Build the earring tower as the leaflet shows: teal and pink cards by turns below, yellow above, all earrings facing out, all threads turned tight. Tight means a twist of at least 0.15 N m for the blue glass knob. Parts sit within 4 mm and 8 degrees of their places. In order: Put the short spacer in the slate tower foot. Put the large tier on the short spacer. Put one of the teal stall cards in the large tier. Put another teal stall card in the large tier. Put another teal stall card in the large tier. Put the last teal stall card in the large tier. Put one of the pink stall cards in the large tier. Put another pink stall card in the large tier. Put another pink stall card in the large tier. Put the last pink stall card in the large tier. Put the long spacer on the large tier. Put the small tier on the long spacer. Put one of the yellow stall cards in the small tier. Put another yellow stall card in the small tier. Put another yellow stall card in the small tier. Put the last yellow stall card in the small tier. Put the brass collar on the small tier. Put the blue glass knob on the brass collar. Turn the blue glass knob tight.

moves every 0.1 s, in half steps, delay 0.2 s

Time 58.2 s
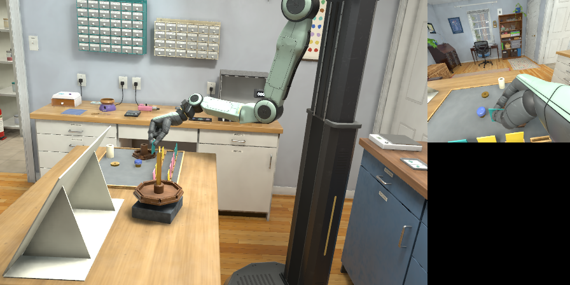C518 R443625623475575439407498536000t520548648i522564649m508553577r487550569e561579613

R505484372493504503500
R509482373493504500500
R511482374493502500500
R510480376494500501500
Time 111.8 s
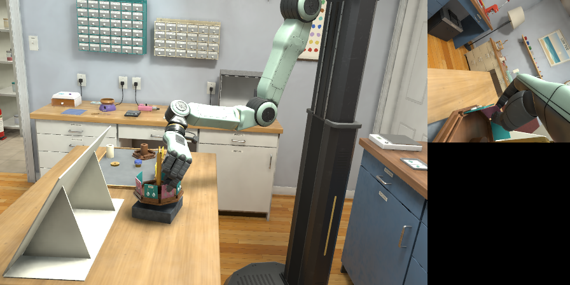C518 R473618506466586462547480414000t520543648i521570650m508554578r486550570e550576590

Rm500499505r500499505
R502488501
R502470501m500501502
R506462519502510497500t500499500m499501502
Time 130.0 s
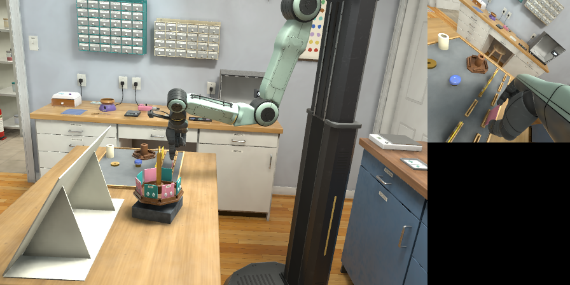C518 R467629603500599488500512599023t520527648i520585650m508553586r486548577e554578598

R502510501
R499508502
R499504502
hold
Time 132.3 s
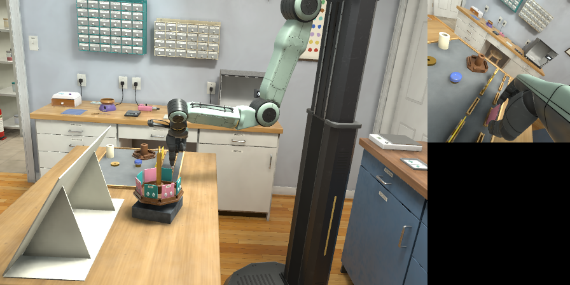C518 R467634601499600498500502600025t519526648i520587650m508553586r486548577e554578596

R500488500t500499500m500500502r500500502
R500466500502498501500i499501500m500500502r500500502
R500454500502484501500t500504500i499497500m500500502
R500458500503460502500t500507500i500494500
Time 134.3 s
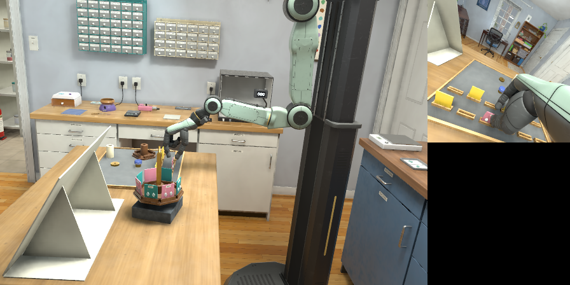C518 R467629602488599489402489516005t520538649i521573650m508552589r486548579e590580603

hold
hold
R498510499501502498500
R500520500
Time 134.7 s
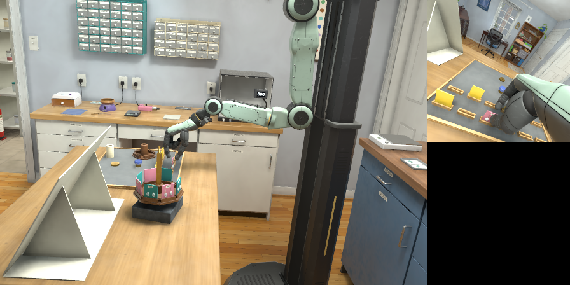C518 R467630602487599488402489516004t520539649i521573650m508552590r486548580e590580603

R500522500
R500518500t500501500i500499500
R500510500t500504500i500496500
Ri500496500
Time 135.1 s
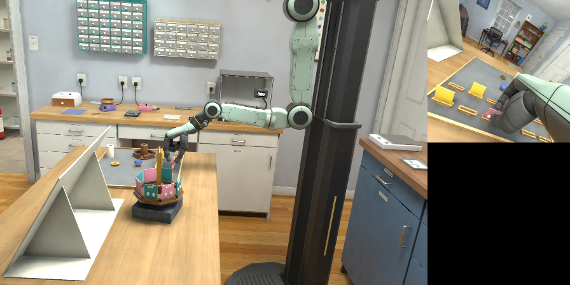C518 R467634602488599489402490517004t520539649i521573650m508552590r486548580e590580603

Rt500504500i501495500
Rt500504500i501495500
Rt500504500i501495500
Rt499504500i500495500
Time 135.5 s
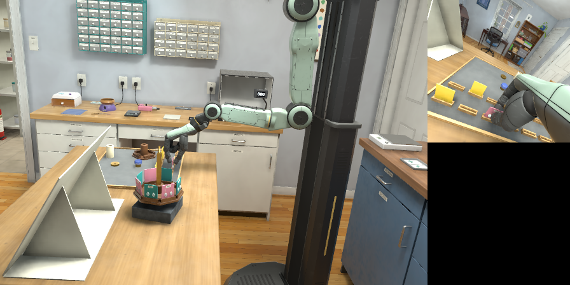C518 R467634602488599489402490517000t520544649i522568650m508552590r486548580e590580603

Rt499504500i500496500
Rt500501499i500498499
Rt501505498i501494497m500500498r500500498
Rt501509497i501491496m500499496r500500496
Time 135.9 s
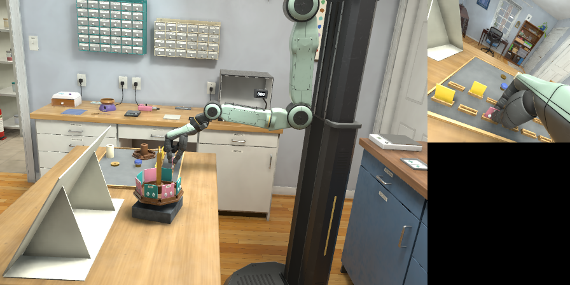C518 R467634602488599489402490517000t519547649i522565651m508552590r486548580e590580603

Rt501512496i501494497
R500498500m500500496r500500496
R499480497t502511496i501496497m500500496r500500497
R500462493500498500500m500500496r500500497
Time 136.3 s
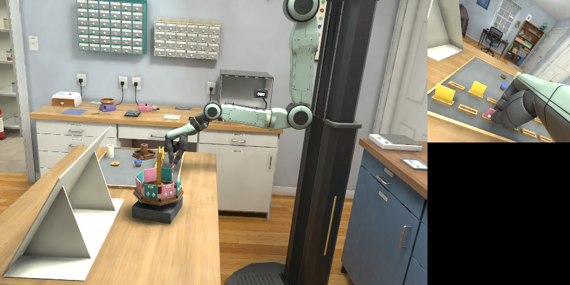C518 R467634602488599489402490517000t519545649i523561650m508551586r486548576e590580603

R505458465498492499500t501511497i501494497m500500496r500501497
R513462431497484498500
R522466401495478497500t501507498i501490497m500500496r500501497
R527472383492474497500
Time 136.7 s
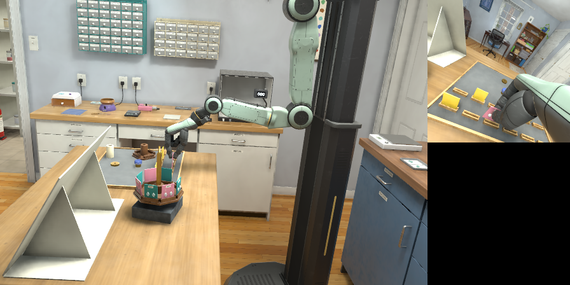C518 R467628598488599488402490514000t520548648i522564650m508552581r486549572e590580603

R529472377491472496500i502490496m500501497r500501497
R527470376492472494500
R523468375492472494500
R520466375491472496500i501491497m500501499r500501499
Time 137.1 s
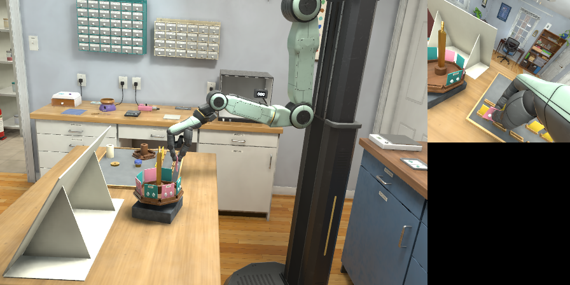C518 R473621574493598483400492496000t519548648i522564650m508552577r486550569e590580606

R513464378491472496500
R506466385492474497500
R498476404493478500500
R492488427494482501500
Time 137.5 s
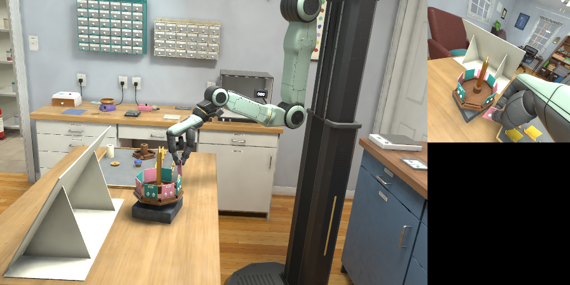C518 R478612543501597477404494474000t519548648i522564650m508554576r486551567e582581605

R493506457497488501500
R495520482
R496516495
R498504499497500501500
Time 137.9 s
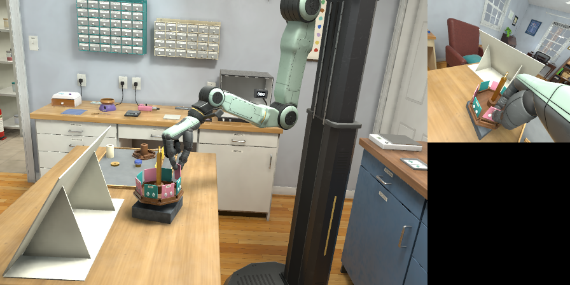C518 R477612529503597476407494463000t519548648i522564650m508554576r486551567e573581601

hold
hold
hold
R503500499505500503500
R506500499509502504500
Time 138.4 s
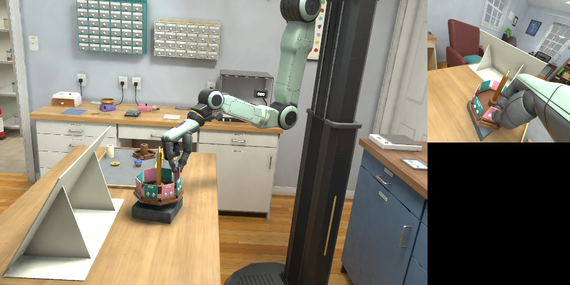C518 R477613529503597474407493463000t519548648i522564650m508554576r486551567e573581601

R504504498508502503500
R501508498
R500510500
R499510502
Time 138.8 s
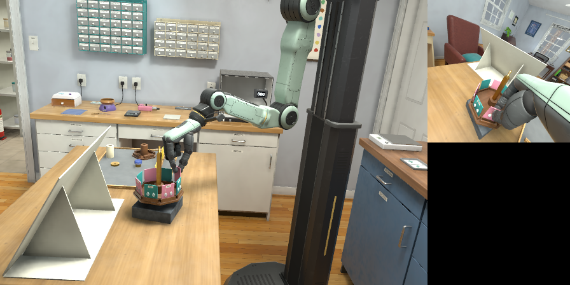C518 R477613529501598478407493463000t519548648i522564650m508554576r486551567e574581601

R499508502
R499504502
hold
R499500502503500502500
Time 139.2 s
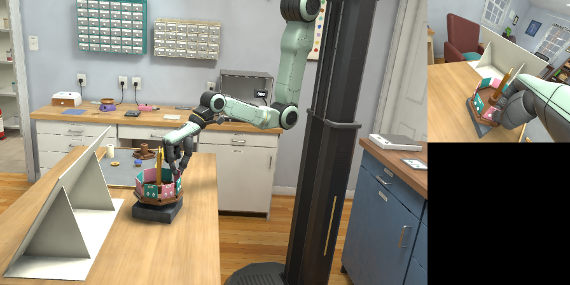C518 R477616529501598479407493463000t519548648i522564650m508554576r486551567e574581601

R501502498508500506500
R503502495510500507500
R506504492510500507500
R505506493510500507500
